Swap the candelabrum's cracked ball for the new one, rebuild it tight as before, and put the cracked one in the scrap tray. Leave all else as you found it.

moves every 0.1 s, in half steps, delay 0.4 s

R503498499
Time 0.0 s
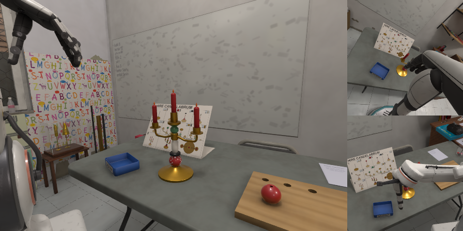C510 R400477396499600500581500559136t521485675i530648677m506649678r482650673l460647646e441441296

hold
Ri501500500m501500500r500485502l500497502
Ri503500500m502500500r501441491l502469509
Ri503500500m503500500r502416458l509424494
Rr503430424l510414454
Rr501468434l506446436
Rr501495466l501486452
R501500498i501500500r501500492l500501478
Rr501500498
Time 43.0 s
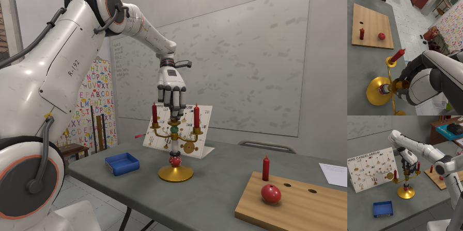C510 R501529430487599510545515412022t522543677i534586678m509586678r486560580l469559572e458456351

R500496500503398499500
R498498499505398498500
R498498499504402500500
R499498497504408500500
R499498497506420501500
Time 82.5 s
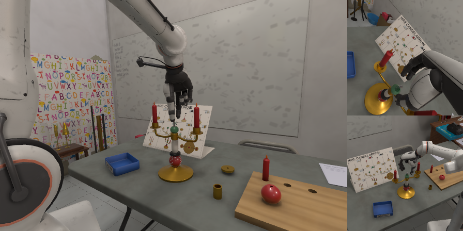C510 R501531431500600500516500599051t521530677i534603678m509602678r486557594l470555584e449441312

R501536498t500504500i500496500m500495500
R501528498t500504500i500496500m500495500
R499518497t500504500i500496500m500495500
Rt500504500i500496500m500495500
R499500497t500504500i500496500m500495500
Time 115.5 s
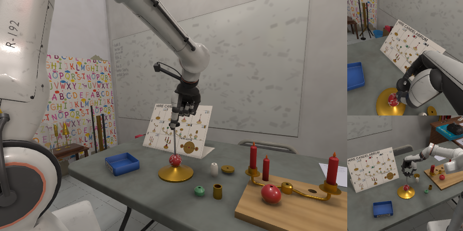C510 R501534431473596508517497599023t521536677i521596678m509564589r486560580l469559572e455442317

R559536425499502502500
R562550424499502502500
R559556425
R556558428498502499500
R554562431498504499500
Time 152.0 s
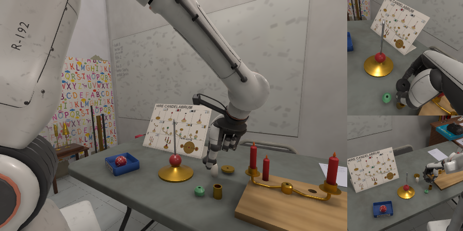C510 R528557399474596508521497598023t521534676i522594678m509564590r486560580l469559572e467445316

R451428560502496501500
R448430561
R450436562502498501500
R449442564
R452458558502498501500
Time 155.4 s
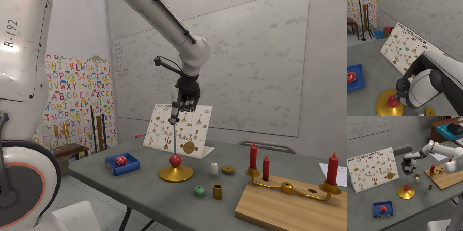C510 R501533432473596507516497599024t522534676i522594678m509565589r486561580l469559572e456443318

hold
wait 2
R502500496
hold
R502500496
R503498499
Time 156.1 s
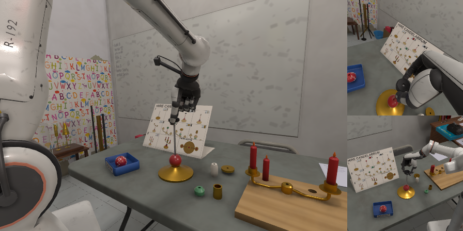C510 R501533431473596507516497599024t522534676i522594678m509565589r486561580l469559572e456443318

R502498501
R499498502
R497498501
hold
R496498498
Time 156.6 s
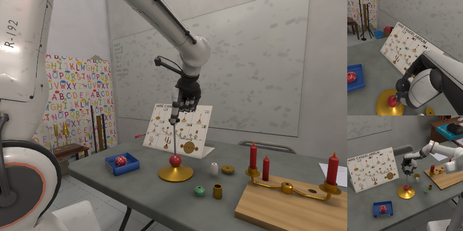C510 R502534431473596507516497599024t522534677i522594678m509565589r486561580l469559572e456443318

hold
R497498496
R500500496
R501504498
R501506498
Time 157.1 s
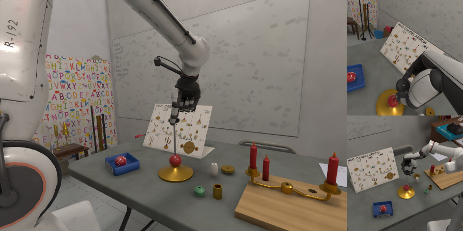C510 R501534431473596507516497599024t521534676i522594678m509565589r486561580l469559572e456443318

hold
hold
hold
R499520497
R499546497
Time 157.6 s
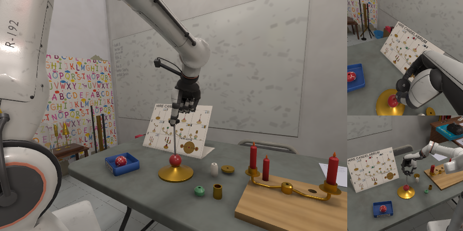C510 R501535431473596507516497599024t522534676i522594678m509565589r486561580l469559572e456443318

R498570499
R500578500
R499584497
R499582497
R499578497
R497568496
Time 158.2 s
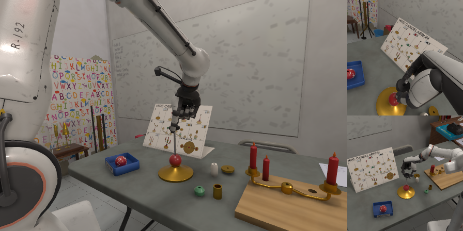C510 R501549432473596506516498599024t521534676i522594678m509565589r486561580l469559572e460444322

R497550496
R499528497
R499512497t503520496i502483496
hold
hold
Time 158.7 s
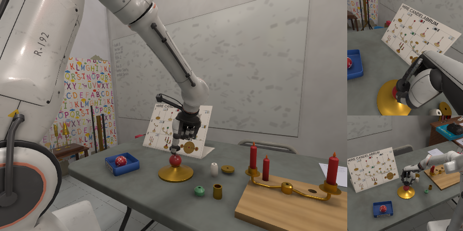C510 R501568431473596506516498599024t521534676i522594678m509565589r486561580l469559572e466448330

hold
R498500499500496500500t502514497i502486497
R498500499500494500500t500505499i500495499
Rt500499500i500501500
R498498499
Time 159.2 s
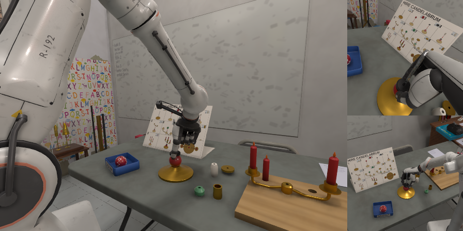C510 R501570431473596507516498599023t522535676i522595678m509565589r486561580l469559572e466448330

R498498499500502500500t500499500i501502500
Rt500498500i500502500
R499498497502502501500t500495500i500507500m500499503r500499502l500499502
R499494497t499494500i500507500m500499508r500500505
R501480498501502498500t499497500m500499508r500497508l501497507
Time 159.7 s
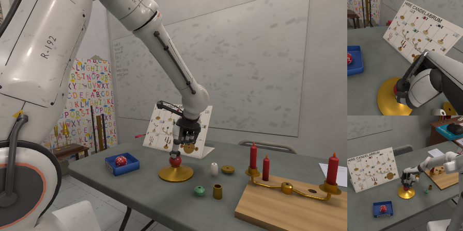C510 R501570431473596506514498599027t522532677i521597678m509565589r486561580l469559572e467448331

R504464497t499500500m499500509r500498505l501498505
R512466495500502500500m499499508r500499503
R529476492m500499507r500500503l501498504
R556488488500508500500m500500503
R578492484500512500500m500500502r500500503l501499503
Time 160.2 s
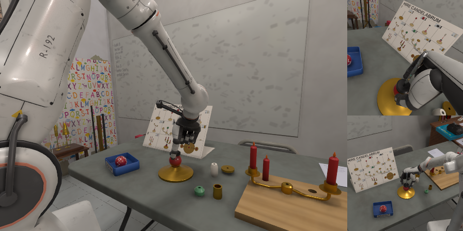C510 R501567431474596507516497599035t522528677i522604678m509563598r486558587l469556578e465447329

R590494479500516500500r500500503l500500502
R593496478500518500500l500501502
R593502477500520500500r500499502
R589508477500520500500
R576522479499516497500r500499501l501501501
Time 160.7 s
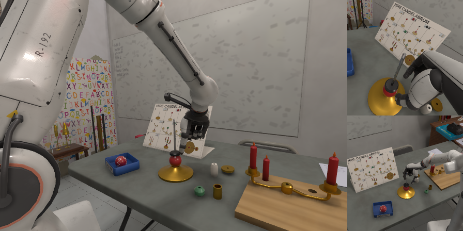C510 R515563429474596509523497597034t521528677i522605678m509562605r486558591l470554582e470448328

R558536483499512497500
R533540488501510498500
R512534495
R501520498
R498504499499502497500
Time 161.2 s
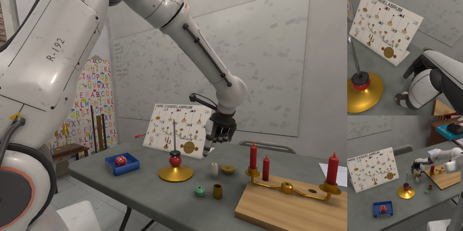C510 R539567424475596513538498592034t521528677i522605678m509562605r486557594l470555584e479453330

hold
hold
R501508498t500503500i499497500
R501520498t500505500i499495500
R499532497t500505500i500494500
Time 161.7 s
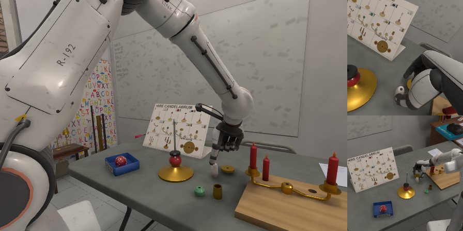C510 R542573423476596514542498591034t521528677i522605678m509562605r486557594l470556585e481454331

R497540496t500505500i500494500
R499540497t500504500i500494500
R499538497t500504500i500494500
R499528497t500504500i500494500
R499516497t500504500i500493500
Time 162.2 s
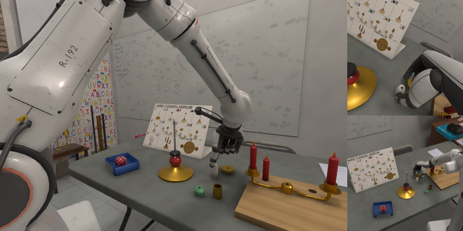C510 R542578423476596514542498591027t521533677i521600678m509562605r486557594l470556585e484456333

R499506497t500504500i500493500
Rt500505500i501493500
Rt500505500i501493500
Rt500501500i500497499
Rt500507498i501491497m500500499r500500498l500500499
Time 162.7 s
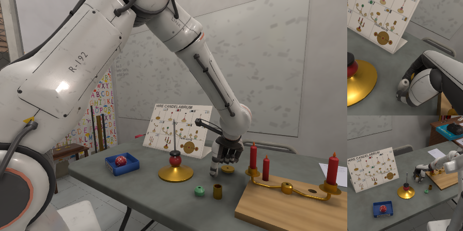C510 R542586423476596514542498591016t522539677i522591679m509562605r486557594l470556585e487459335

Rt501514496i502485495m500500495r500500496l500500496
Rt502520494i503481494r500500496l501500496
Rm500500495r500500496l501501496
Rt502520495i503481494m500500496r500500496l501501496
Rm500500496r500500496
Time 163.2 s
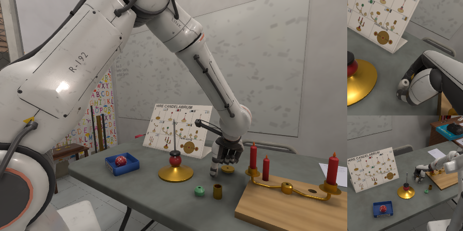C510 R542586423476596514542498591012t521541677i522586678m509562605r486557593l470556584e487459335

R500494500m500500496r500501496l500501497
R498476499500498500500m500500496r499501496l500501497
R496452498m500500496r499501496l500501497
R488426501500496500500m500500496r499501496l500501497
R476408503500492500500t502519494m500500496l500501497
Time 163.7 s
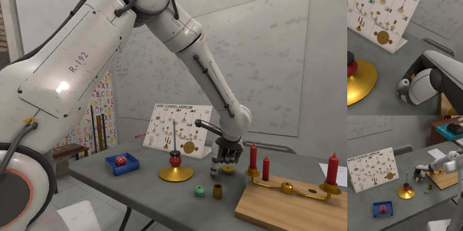C510 R542586423476596514542498591010t522542677i522585679m509563597r486557586l470557578e487459335

R465404507500490500500
R460402508500488500500m500501497r500502499
R452406509499488502500
R450406510499488502500
R447410511499486502500r500502499
